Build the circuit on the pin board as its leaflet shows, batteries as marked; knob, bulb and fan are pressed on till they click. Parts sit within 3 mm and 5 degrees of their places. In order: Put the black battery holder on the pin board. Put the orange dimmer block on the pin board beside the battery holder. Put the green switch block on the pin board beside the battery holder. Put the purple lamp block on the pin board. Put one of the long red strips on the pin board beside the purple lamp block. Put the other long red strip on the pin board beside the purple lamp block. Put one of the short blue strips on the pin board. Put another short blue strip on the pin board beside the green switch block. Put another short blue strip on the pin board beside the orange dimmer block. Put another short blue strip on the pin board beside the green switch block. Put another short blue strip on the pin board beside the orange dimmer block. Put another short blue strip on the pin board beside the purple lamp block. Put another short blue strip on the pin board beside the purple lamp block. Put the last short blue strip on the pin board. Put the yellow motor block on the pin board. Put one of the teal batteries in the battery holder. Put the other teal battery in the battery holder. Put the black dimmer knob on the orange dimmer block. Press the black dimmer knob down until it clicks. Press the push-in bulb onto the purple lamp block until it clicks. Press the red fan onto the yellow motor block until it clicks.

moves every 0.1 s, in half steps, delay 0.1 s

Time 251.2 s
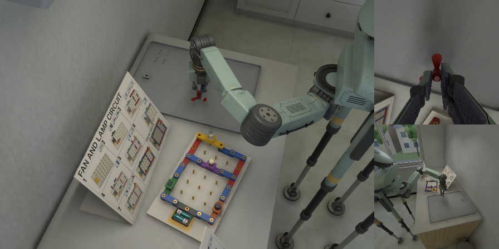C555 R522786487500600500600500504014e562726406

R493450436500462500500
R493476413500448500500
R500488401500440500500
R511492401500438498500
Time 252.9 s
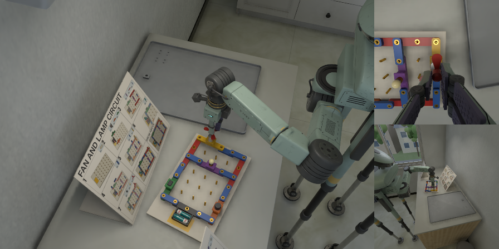C555 R533779440500600500547500588014e599727378

R496514501499500502500
R498514500
R500512500500500500500
R500512500
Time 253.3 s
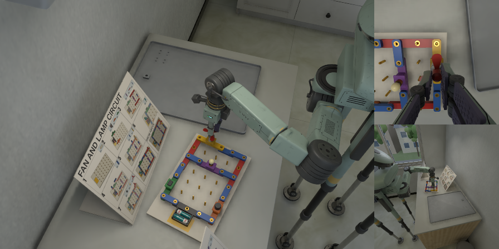C555 R533782440499600500547501588014e598728378

R500512500
R500508500
hold
hold
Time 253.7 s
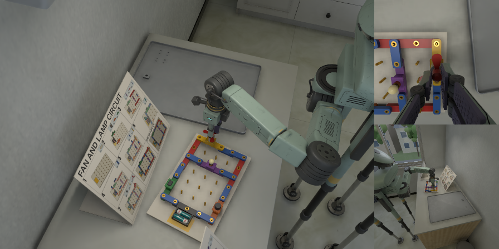C555 R533784440500600500547500588014e598729377

hold
R500506500
R500514500
R500518500
R500526500
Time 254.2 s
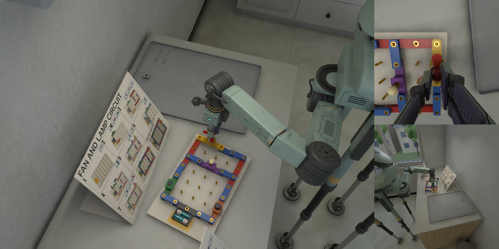C555 R533785440499600500547500588014e598729377

R500532500
R500538500
hold
R500536500
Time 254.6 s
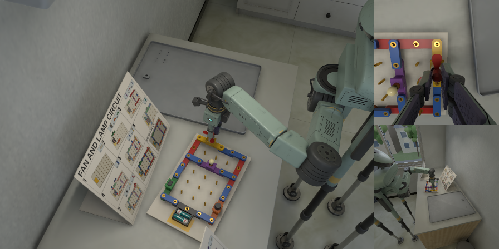C555 R533786440499600500547501588015e598730377

hold
hold
R500522500
R500514500
R500502500
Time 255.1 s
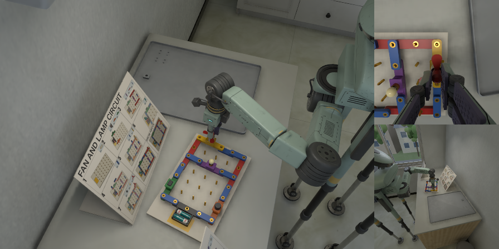C555 R533786440499600500547501588014e598730377

R500492500
hold
R500494500
hold
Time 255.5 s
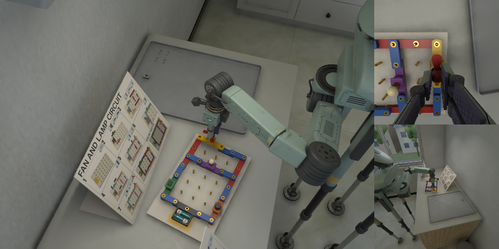C555 R533785440500600500547500588014e598729377

hold
R500504500
R500508500500500500510
R500508500
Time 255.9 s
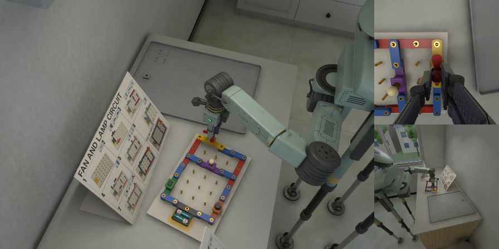C555 R533785440500600500547500588014e598729377

hold
hold
R500500500
R500492500
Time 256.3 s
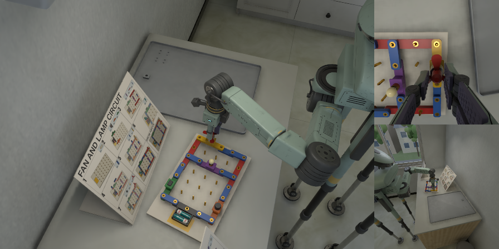C555 R533786440500600500547500588024e598730377

R500484500
R500470500
R502460500500500500540
R509448502500500500540
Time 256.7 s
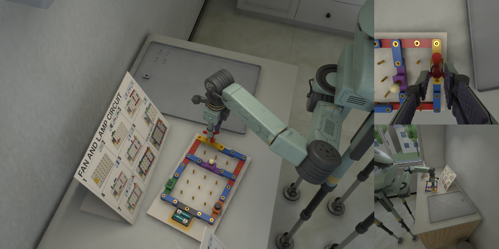C555 R533781440500600500547500588024e598728378

R519442503500500500540
R539444507500500500540
R556452509500500500536
R558460510
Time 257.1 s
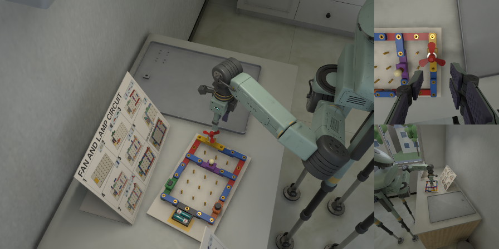C555 R539769441499600500547501588047e602723378

R552470510
R530486505
hold
hold
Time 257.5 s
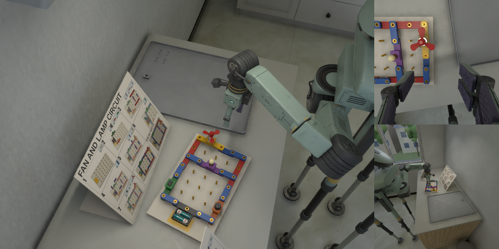C555 R548764442499600500547501588070e609720378

hold
hold
hold
hold
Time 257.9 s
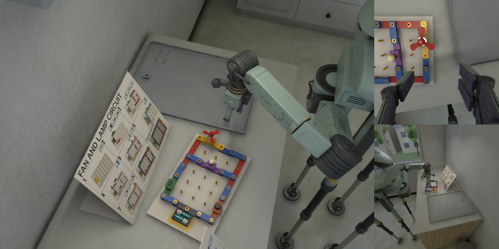C555 R548764442499600500547500588070e609720378

hold
hold
hold
hold
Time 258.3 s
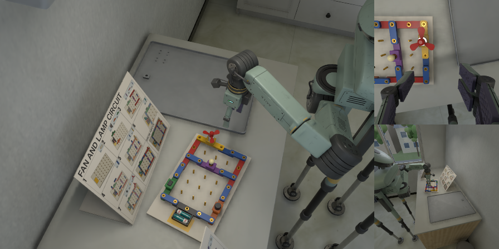C555 R548764442499600500547500588070e608720378

done
